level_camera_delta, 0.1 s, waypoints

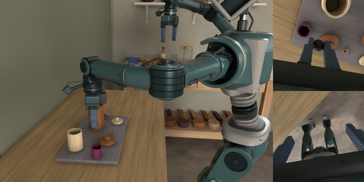R 175 115 1245, 0 100 0, 58 0 81, 110. L -148 366 743, 0 100 1, -11 -1 99, 21. Base. Camera 1372, 0 31 95, 100 -1 0

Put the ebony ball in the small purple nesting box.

R500500500 L509526471499504500479 B500500500
